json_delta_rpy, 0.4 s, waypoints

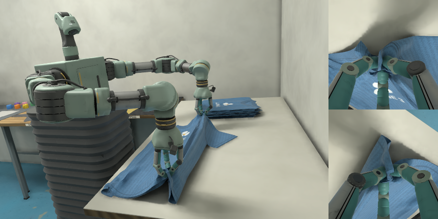R 551 -286 90, -4 0 -100, -100 0 4, 6, tips 0 0 146, 11 12 147, -14 9 141. L 548 296 90, -3 0 -100, 100 0 -3, 4, tips 0 6 146, 6 -9 147, -11 -7 141. Base. Camera 796 -889 471, -35 90 -27, 93 33 -12

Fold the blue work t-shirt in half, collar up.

{"right": {"position": {"x": -28.6, "y": -0.1, "z": 49.9}, "rotation": {"roll": 0.1, "pitch": 3.3, "yaw": 0.0}, "grip": 0.10, "thumb": {"thumb_x": 0.0, "thumb_y": 24.4, "thumb_z": -17.3}, "index": {"index_x": -30.0, "index_y": -22.5, "index_z": -23.4}, "middle": {"middle_x": 13.1, "middle_y": -8.1, "middle_z": -7.7}}, "left": {"position": {"x": -28.2, "y": 0.4, "z": 49.4}, "rotation": {"roll": -0.1, "pitch": 2.7, "yaw": -0.1}, "grip": 0.12, "thumb": {"thumb_x": 0.0, "thumb_y": -22.2, "thumb_z": -15.2}, "index": {"index_x": -29.2, "index_y": 22.4, "index_z": -26.5}, "middle": {"middle_x": 15.3, "middle_y": 9.3, "middle_z": -10.8}}, "base": {"forward": 0.0, "left": -0.1, "turn_left": 0.0}}
